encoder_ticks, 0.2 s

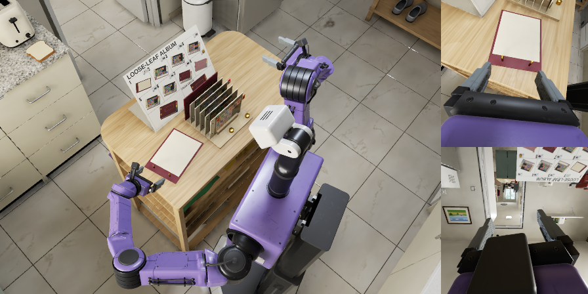R joints 170 -11 -86 142 126 -89 65, 300 -540 391, 94 -24 -23, 20 96 -20, 94. L joints 92 35 61 86 142 43 -94, 536 26 62, -2 -77 -64, -100 2 0, 94. Torso joints 795. Base. Camera 19 495 1453, 21 -45 -87, -88 -47 3
3980,1919,1069,3667,3486,1030,2791,94,3097,2449,2747,3024,3658,2542,979,94,795,0,0,2048

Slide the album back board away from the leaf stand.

3979,1920,1069,3666,3486,1030,2791,94,3081,2419,2750,3020,3660,2509,1003,94,795,0,0,2048
